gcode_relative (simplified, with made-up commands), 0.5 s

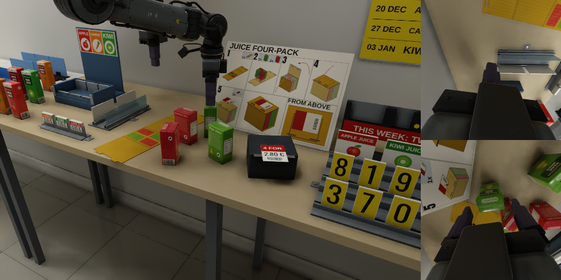R 316 -42 134, 0 0 -100, -19 -98 0, 85. L 143 225 181, 0 1 -100, -72 -69 -1, 0. Base. Camera 181 -948 458, 13 88 -46, 99 -14 1

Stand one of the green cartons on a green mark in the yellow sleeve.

T1 G91 G1 X-0.4 Y0.1 Z-34.5 A0.0 B-0.3 C0.3 S85.0
